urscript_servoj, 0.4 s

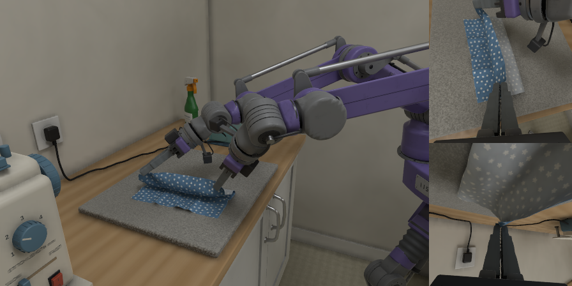R joints 4 56 100 -7 26 15, 843 -260 85, 81 -13 -57, 20 98 8, 2. L joints -13 53 93 32 65 137, 683 -117 86, 19 -56 -80, -75 -61 25, 2. Torso joints 275. Camera 900 514 457, -29 -88 -37, -95 32 -2
servoj([0.0771, 0.9714, 1.7526, -0.1295, 0.4603, 0.2630]) # right
rq_move(250) # right
servoj([-0.2331, 0.9293, 1.6164, 0.5582, 1.1286, 2.3830]) # left
rq_move(250) # left
set_torso([0.275])

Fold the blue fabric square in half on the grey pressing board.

servoj([0.0725, 0.9832, 1.7661, -0.1305, 0.4433, 0.2600]) # right
rq_move(244) # right
servoj([-0.2231, 0.9464, 1.6156, 0.5683, 1.1366, 2.3744]) # left
rq_move(244) # left
